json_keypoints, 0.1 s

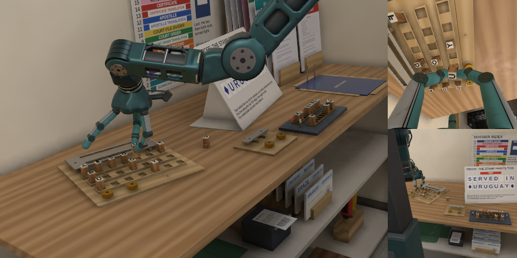R 563 192 99, 7 8 -99, -49 87 3, 81, tips 0 -16 153, 14 8 150, -99 57 134. Base. Camera -237 947 519, 59 -74 -34, -80 -60 -8
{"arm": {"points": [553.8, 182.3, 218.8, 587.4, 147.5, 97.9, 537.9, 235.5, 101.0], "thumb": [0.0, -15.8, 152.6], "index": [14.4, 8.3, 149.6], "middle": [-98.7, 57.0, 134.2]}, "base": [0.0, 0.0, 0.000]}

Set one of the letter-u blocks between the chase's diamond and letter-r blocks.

{"arm": {"points": [528.9, 126.8, 222.0, 558.0, 97.7, 101.2, 541.4, 182.5, 107.9], "thumb": [0.0, -11.7, 150.1], "index": [8.4, 4.9, 146.3], "middle": [-98.8, 57.1, 134.2]}, "base": [0.1, 0.0, 0.000]}
